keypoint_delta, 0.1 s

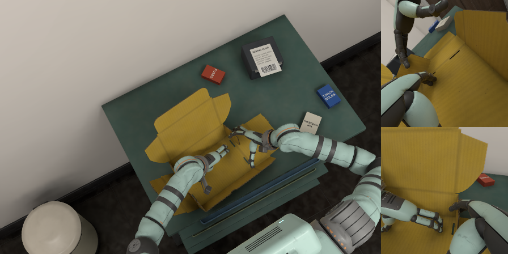R 79 1619 538, -52 73 -44, -45 20 87, 81, tips 13 -32 89, 19 102 95, 1 115 88. L -8 1691 513, 1 100 2, -67 2 -75, 81, tips 12 31 89, 18 -110 89, 5 -111 91. Base. Camera 2469, -5 93 36, 100 5 0

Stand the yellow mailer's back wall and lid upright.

R500507499500499498500501497t500500500i492500500m503494504 L498512503498497492497503493t499496504i500501500m497514508 B500500500
